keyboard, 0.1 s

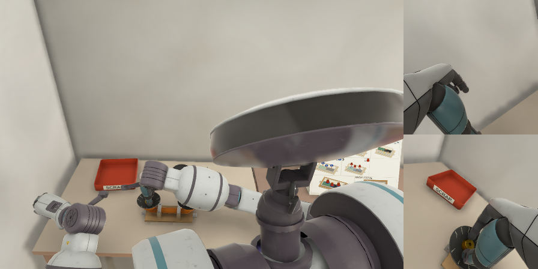R -177 883 820, 0 100 0, -23 0 97, 10, tips 22 36 153, 23 80 155, 8 54 93. L -461 789 647, -35 86 36, 87 44 -22, 72, tips 21 5 153, 22 -121 154, 8 -54 93. Base. Camera 980, 2 57 82, 100 -4 0

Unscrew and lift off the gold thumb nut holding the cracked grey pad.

R> q5 x4 thumb 0 -1 0 index 1 -1 0
